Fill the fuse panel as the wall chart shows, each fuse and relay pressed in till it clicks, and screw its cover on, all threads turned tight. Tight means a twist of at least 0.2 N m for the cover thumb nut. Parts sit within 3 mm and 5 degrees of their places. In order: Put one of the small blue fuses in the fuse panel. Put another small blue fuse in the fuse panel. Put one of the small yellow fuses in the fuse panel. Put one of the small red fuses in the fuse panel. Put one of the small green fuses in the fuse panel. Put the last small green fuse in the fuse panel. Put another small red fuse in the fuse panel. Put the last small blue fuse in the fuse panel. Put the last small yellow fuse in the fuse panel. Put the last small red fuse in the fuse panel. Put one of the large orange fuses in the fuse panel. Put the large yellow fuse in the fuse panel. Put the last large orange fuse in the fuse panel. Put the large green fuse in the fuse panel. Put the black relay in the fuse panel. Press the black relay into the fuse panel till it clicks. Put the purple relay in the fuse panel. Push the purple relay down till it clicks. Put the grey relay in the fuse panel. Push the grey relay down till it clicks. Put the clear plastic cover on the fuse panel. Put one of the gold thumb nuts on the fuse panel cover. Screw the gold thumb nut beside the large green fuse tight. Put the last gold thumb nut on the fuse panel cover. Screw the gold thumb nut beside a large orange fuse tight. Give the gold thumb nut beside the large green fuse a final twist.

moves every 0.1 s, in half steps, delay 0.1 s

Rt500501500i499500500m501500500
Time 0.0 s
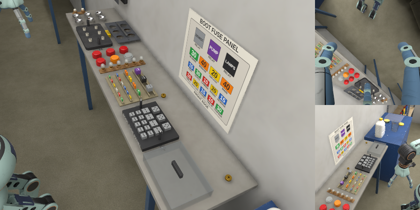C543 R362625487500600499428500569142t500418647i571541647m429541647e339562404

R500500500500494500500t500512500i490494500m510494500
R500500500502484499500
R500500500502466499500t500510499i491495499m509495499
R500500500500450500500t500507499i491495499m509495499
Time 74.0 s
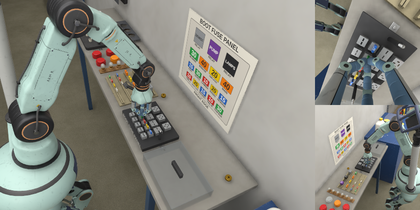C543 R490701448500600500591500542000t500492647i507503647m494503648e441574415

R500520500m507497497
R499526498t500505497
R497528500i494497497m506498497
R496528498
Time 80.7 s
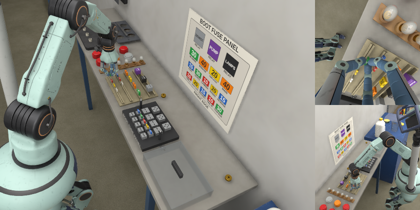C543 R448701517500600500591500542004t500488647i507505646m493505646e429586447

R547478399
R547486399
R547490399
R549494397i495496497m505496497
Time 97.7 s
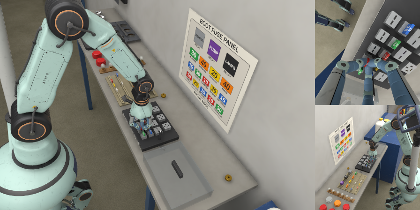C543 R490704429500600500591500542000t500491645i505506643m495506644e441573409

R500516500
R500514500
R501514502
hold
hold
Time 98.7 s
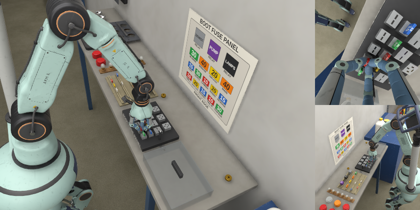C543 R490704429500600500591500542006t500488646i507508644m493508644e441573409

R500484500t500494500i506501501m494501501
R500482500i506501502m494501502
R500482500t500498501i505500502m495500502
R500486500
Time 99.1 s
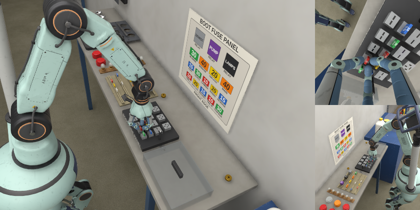C543 R490701429500600500591500542017t500482646i513509645m487509645e438572408

R500492500i502500501m498500501
hold
hold
hold
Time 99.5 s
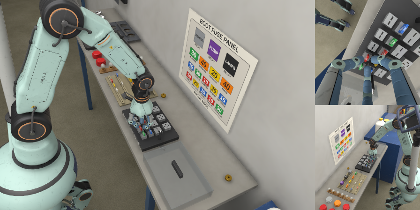C543 R490699429500600500591500542020t500482647i516509647m485509647e437571408

Rt500505500i496498500m504498500
hold
Rt500505500i495497500m505497500
Rt500505500i495497500m505497500
Rt500505500i495497500m505497500
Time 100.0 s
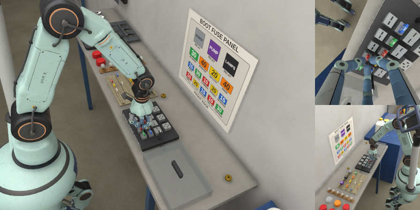C543 R490699429500600500591500542008t500488647i511506647m489506647e437571408

Rt500505500i495497500m505497500
Rt500505500i495497500m505497500
Rt500505497i494496496m506496496
R498502501t500510495i487493492m513492492
R498504501t500505498i494496497m506496497
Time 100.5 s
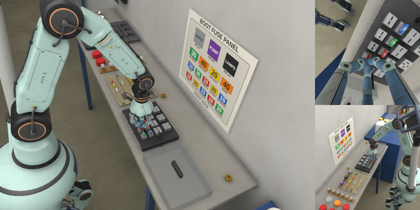C543 R490700429500600500591500542000t500493647i507504647m494504647e437571408

R500506500
R500506500m506497497
R500510500
R500512500
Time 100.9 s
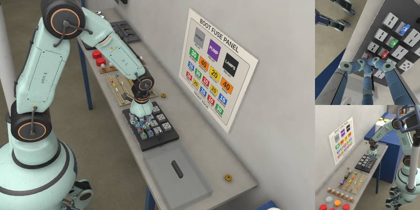C543 R490701429500600500591500542000t500493647i506504647m494504647e438572408

R499516498
R499522498i494497497m506497497
R497526500i494498497
R497526500t500505497
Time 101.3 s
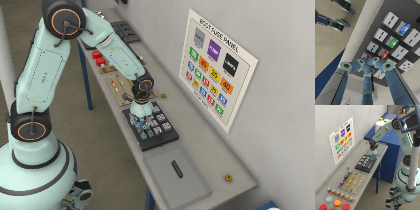C543 R491701429501600500591499542000t500492648i507503647m493503647e439572408

R496528498t500519488i477488484m523488484
Rt500533475i463480463m537480463
Rt500539466i458477449m542477449
hold
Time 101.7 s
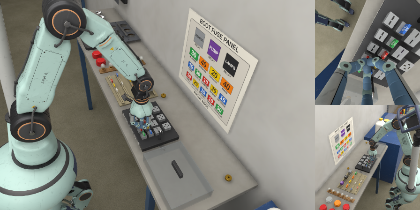C543 R490702429501600500591499542000t500493647i505502645m495502644e439572408

Ri459477451m541477451
R500516500t500535471i462479458m538479458
R500506500t500518486i477488481m523488481
R500500500t500497497i501502498m499502498
R500500500t500488500i511508502m489508502
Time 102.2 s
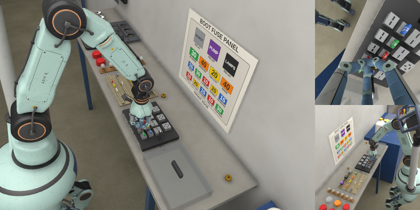C543 R490702429500600500591500542000t500493646i505502645m495502645e439572408

R500494500t500490501
R500486500
R498478507
R491472521
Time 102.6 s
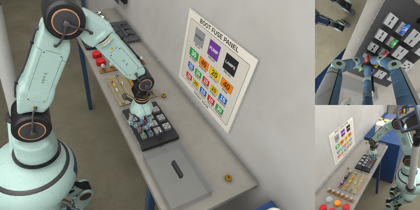C543 R490699430500600500591500542020t500482646i515509646m485509646e437571408

R484474546
R476482573
R469490593
R466498601
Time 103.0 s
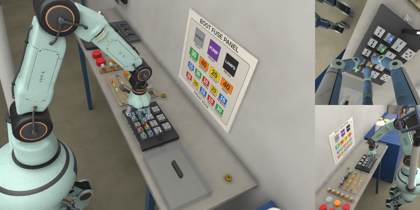C543 R485695444500600499591500542021t500482646i516509646m484509646e433570411

R466500601
R464500602
R464502602
R467502602
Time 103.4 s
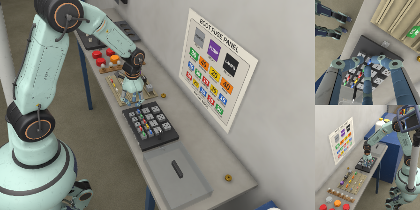C543 R478694463501600499591500542021t500482646i516509646m484509646e434573419

R466502601
R464500602
R464500602
R467500600
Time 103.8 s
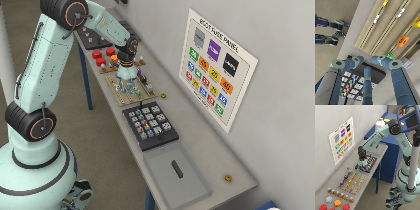C543 R470695485501600499591500542021t500482646i516509646m484509646e434577430

R466502601
R466504601
R466508598
R466512601
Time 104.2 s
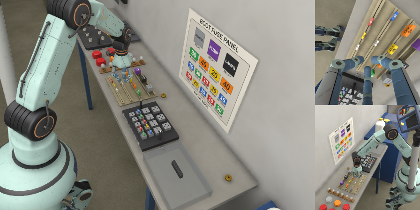C543 R462695506501600499591500542021t500482646i516509646m484509646e433585443

R467518594
R471526586503500500500
R477528565
R487528540
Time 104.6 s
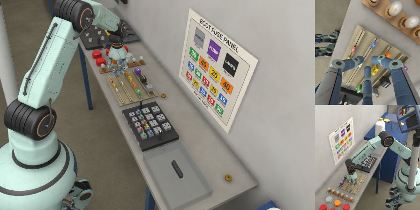C543 R455700526501600499591500542021t500482646i516509646m484509646e431595456

R493524519
R498518507501500502500
R500510500
R502504499
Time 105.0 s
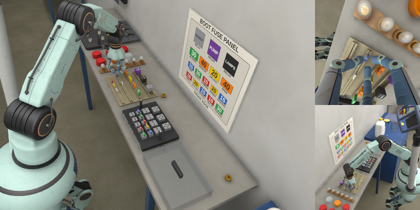C543 R454704530500600500591500542021t500482646i516509646m484509646e432598458

hold
hold
R500506500
R502512499
R502516499
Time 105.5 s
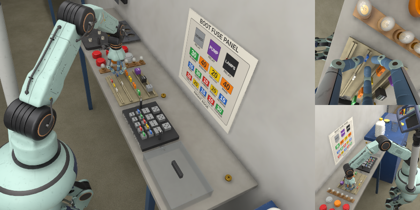C543 R454705530500600500591500542021t500482646i516509646m484509646e432598459

R501518502
R500514500
R500510500
hold
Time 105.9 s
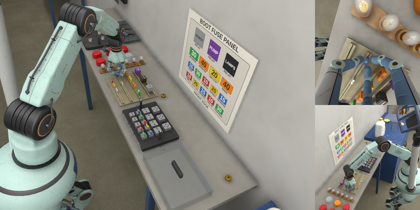C543 R454709530500600500591500542021t500482646i516509646m484509646e432600460

R500502500
hold
hold
Rt500505500i496497500m504498500
hold
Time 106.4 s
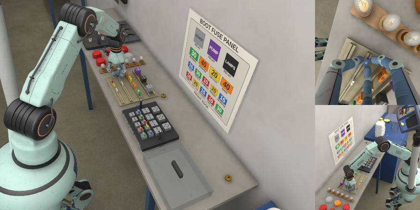C543 R454709530500600500591500542017t500484647i514508647m486509647e432600460

Rt500505500m504497500
Rt500505500i496498500m504497500
Rt500505500i496498500m504497500
Rt500499500i498499500m500499500
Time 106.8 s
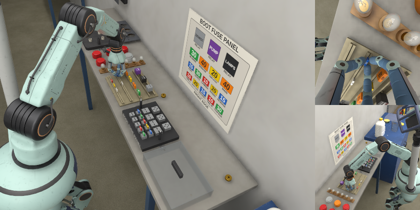C543 R454709530500600500591500542009t500488647i511507647m489507647e432600460

Rt500503498i496497497m504497497
Rt500507496i493495495m508495495
R500496500t500508496
R500488500t500508496i497496498m505496497
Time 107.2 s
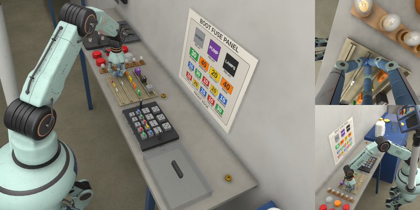C543 R454709530500600500591500542004t500488647i507506645m493506645e432600460

R503476492m502496498
R509464477i498495499
R516460452i498495498m501495498
R525462425
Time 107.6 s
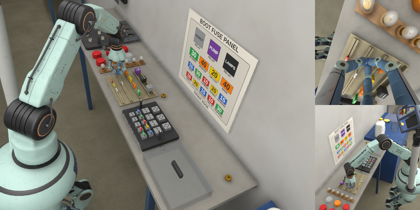C543 R456702525500600500591500543004t500488646i507505645m493506645e432594454

R531470407
R533476400
R535482396i499495499m501495499
R535488396
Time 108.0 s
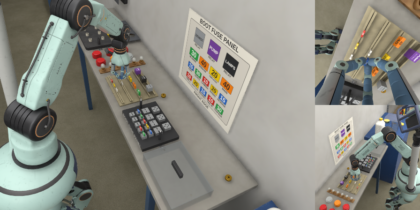C543 R464696503500600501591500542004t500488646i507505645m493505645e434582440

R535494396
R534498399
R535500396i500494498
R535500396
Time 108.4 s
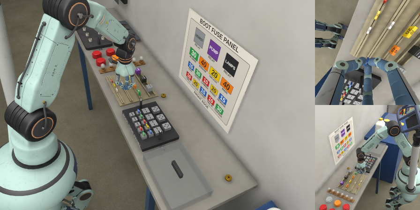C543 R471696481500600501591500542004t500488646i507505645m493505645e434576427

R535500396t500508496m500494498
R535500396
R534500399
R535500396
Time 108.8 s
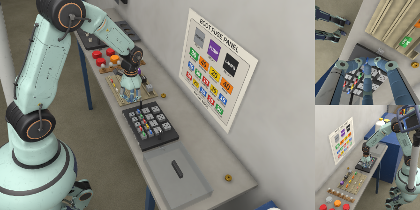C543 R479696459499600501591500542004t500488647i508505645m493505645e434572416

R534502399
R531508407
R524516429
R516522457t500509496i500495499m500495500
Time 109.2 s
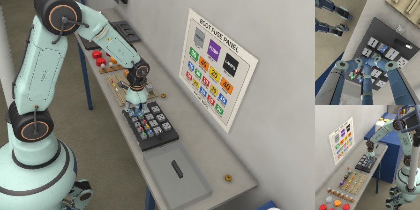C543 R486697439499600501591500542004t500488647i507505645m493505645e435571410

R507524481
R502518493
R502510499499500498500
hold
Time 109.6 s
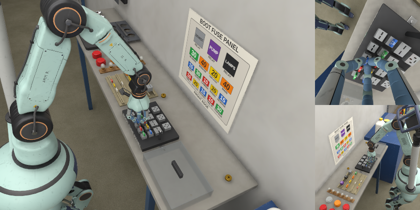C543 R487701437500600500591500542004t500488647i508505645m493505646e438572410

hold
hold
R500502500t500517490i492489493m508489492
R499504498t500526483i481483483m520483482
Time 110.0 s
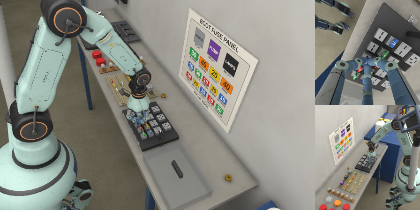C543 R487701437500600500591500542003t500488647i507504645m493504645e438572411

R499506498t500531478i475480476m525480475
R500506500t500531478
Rt500531477m523480477
R500504500t500529479i473483474m527483474
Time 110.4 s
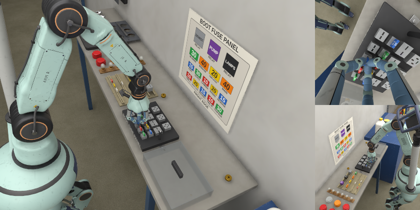C543 R487702437500600500591500542000t500489646i505505644m495505644e438572411

R500508500
R500510500
R500510500t500528480
R500514500
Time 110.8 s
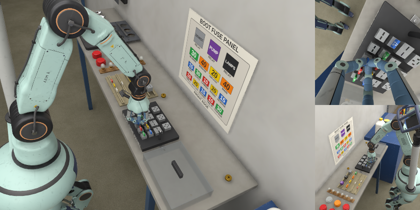C543 R487703437500600500591500542000t500490645i505505644m495505644e439573411

R500516500
R500518500i473482475
R500518500
Rt500526483
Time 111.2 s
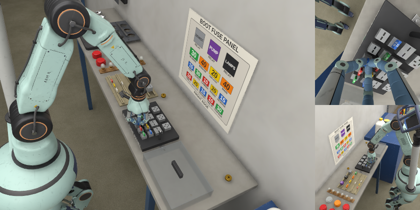C543 R487705437500600500591500542000t500491645i505506644m495506644e440573412

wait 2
R500506500t500514493i485490489m515490489
R500502500t500500499i499500500m501500500
R500500500t500498500i502501500m498501500
R500498500t500497500i503502500m497502500
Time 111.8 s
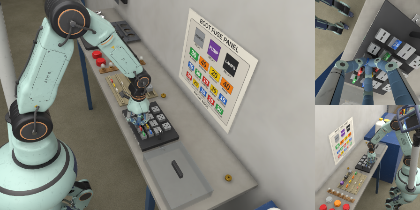C543 R487704437500600500591500542005t500488645i507507645m494507645e440573412

R500490500t500497499i503501499m497501499
R500484500
R500480500t500499500i502501500m498501500
R500482500t500498501i504501501m496501501
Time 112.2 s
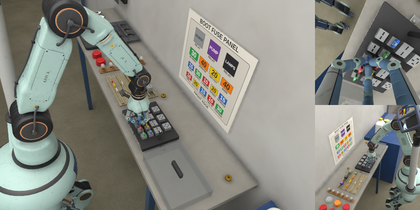C543 R487701437500600500591500542010t500485645i509508644m491508644e438572411

R498486501t500498501i505501502m495501502
R497492500t500497501i505501502m495501502
Rt500498501
Ri502500501m498500501
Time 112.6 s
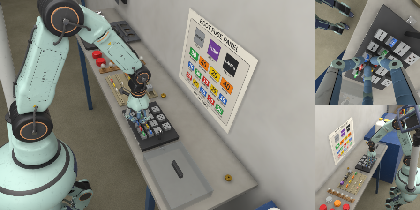C543 R486699437500600500591500542019t500482646i515509646m485509646e436571410

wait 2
Rt500504500i497498500m504498500
hold
Rt500504500i496498500m504497500
Rt500504500i496498500m504497500
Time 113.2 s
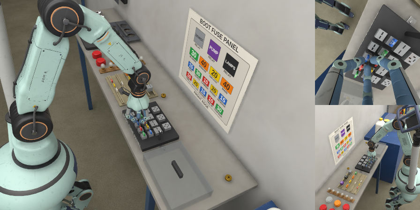C543 R486699437500600500591500542012t500486646i513507646m488507647e436571410

Rt500504500i496498500m504497500
Rt500504500i496498500m504497500
Rt500504500i496498500m505497500
Rt500504500i496498500m505498500
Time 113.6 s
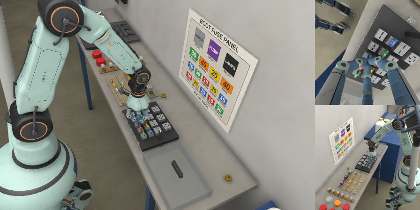C543 R486700437500600500591500542001t500491647i508505647m493504647e436571410

Rt500505500i496497500m504498500
Rt500504498i495497497m506496496
Rt500505498i494496497m507496496
R500502500m507496496
R502506499
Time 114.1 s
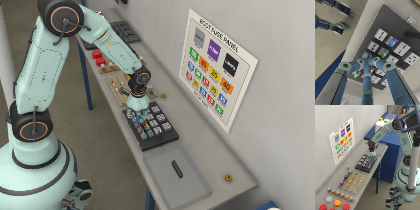C543 R486700437500600500591500542000t500493647i507504647m494503647e436571410

R502510499
R500510500
R500512500
R498516501
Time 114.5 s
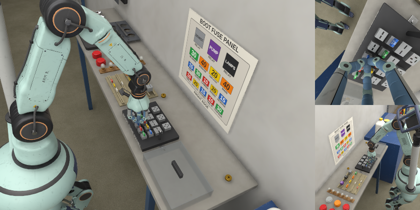C543 R487701436500600500591500542000t500492647i507504647m494503647e437572410

R497522500
R497526500
R497528500t500504497
Rt500511494i486494492m515493492
Rt500526482i469484474m532484473
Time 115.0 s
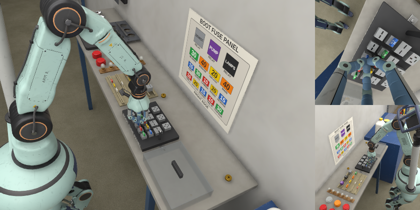C543 R487701437501600500591499542000t500492647i506502646m494502646e438572411

R494528500t500538469i459478453m542477452
Rt500539466i459477450m543477448
Rt500538467
R497518500t500534471i462479457m540478456
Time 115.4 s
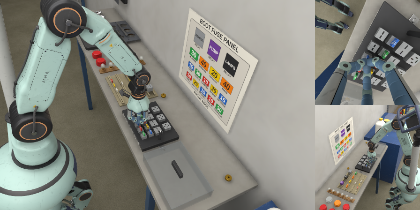C543 R487702436501600500591499542000t500494646i505502644m495501645e438572411

R496506501t500518486i477488480m524488480
R496500501t500497498i501502498m499502498
R498498501t500488501i511507502m489507502
R500492500
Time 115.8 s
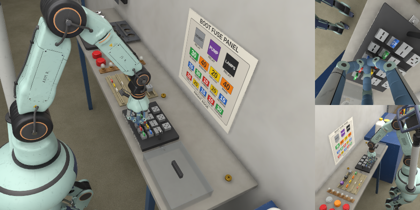C543 R487701437500600500591500542003t500489645i508504644m492504644e437572410

R500486500
R497478508
R487472525
R475474551m499501500
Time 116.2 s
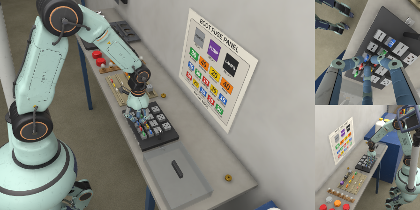C543 R485697439500600500591500542020t500481647i516509647m485508647e434570410

R464482578
R456492596
R454498600
R454500603
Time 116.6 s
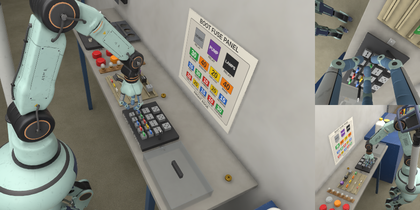C543 R477694457500600499591500542021t500481647i516509647m484509647e432571415

R451500606
R451502603
R451504603
R451508603
